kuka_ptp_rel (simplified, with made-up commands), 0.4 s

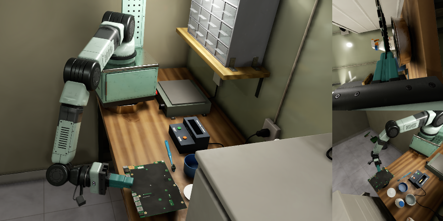R joints 37 92 0 57 85 93 121, 562 -180 846, 52 85 -1, -1 0 -100, 1. Camera 1233 -464 1591, -73 42 -53, 44 89 10

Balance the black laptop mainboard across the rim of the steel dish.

PTP_REL {A1 0.05, A2 2.44, A3 0.22, A4 -3.09, A5 -0.12, A6 0.09, A7 0.48}
GRIP(0.0)
